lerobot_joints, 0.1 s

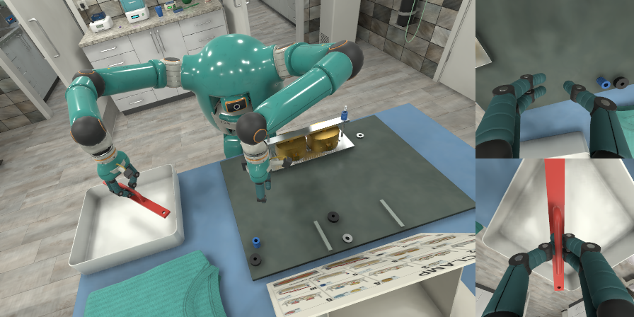R joints 129 64 -95 77 110 -91 62, 587 -235 132, -1 -4 -100, 92 -39 1, 0, tips 0 1 142, 12 1 144, -12 1 144. L joints 130 60 -98 87 -68 82 52, 559 164 96, -1 0 -100, 100 4 -1, 27, tips 0 22 146, 12 -22 146, -12 -21 147. Torso joints 399. Base. Camera 1000 268 686, -68 -24 -70, -16 97 -18
{"right_j1.pos": 129.4, "right_j2.pos": 63.7, "right_j3.pos": -94.6, "right_j4.pos": 77.4, "right_j5.pos": 110.0, "right_j6.pos": -90.9, "right_j7.pos": 62.2, "right_grip.pos": 0, "right_thumb_x.pos": 0.0, "right_thumb_y.pos": 0.7, "right_thumb_z.pos": 141.8, "right_index_x.pos": 11.5, "right_index_y.pos": 1.3, "right_index_z.pos": 144.2, "right_middle_x.pos": -11.5, "right_middle_y.pos": 1.4, "right_middle_z.pos": 144.1, "left_j1.pos": 130.4, "left_j2.pos": 60.0, "left_j3.pos": -98.0, "left_j4.pos": 86.7, "left_j5.pos": -67.6, "left_j6.pos": 82.4, "left_j7.pos": 52.2, "left_grip.pos": 21, "left_thumb_x.pos": 0.0, "left_thumb_y.pos": 22.5, "left_thumb_z.pos": 145.6, "left_index_x.pos": 11.5, "left_index_y.pos": -21.5, "left_index_z.pos": 146.2, "left_middle_x.pos": -11.5, "left_middle_y.pos": -21.1, "left_middle_z.pos": 146.8, "t1.pos": 398.9, "forward.pos": 0.0, "left.pos": 0.0, "turn_left.pos": 0.0}

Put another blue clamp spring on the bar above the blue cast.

{"right_j1.pos": 129.6, "right_j2.pos": 63.8, "right_j3.pos": -94.6, "right_j4.pos": 77.5, "right_j5.pos": 110.0, "right_j6.pos": -91.0, "right_j7.pos": 62.2, "right_grip.pos": 0, "right_thumb_x.pos": 0.0, "right_thumb_y.pos": 23.5, "right_thumb_z.pos": 125.7, "right_index_x.pos": 11.5, "right_index_y.pos": -17.2, "right_index_z.pos": 133.1, "right_middle_x.pos": -11.5, "right_middle_y.pos": -17.2, "right_middle_z.pos": 133.1, "left_j1.pos": 126.4, "left_j2.pos": 51.6, "left_j3.pos": -94.9, "left_j4.pos": 69.5, "left_j5.pos": -69.3, "left_j6.pos": 86.2, "left_j7.pos": 20.9, "left_grip.pos": 22, "left_thumb_x.pos": 0.0, "left_thumb_y.pos": 22.8, "left_thumb_z.pos": 145.5, "left_index_x.pos": 11.5, "left_index_y.pos": -21.9, "left_index_z.pos": 146.2, "left_middle_x.pos": -11.5, "left_middle_y.pos": -21.6, "left_middle_z.pos": 146.7, "t1.pos": 399.0, "forward.pos": -0.1, "left.pos": 0.2, "turn_left.pos": 0.0}
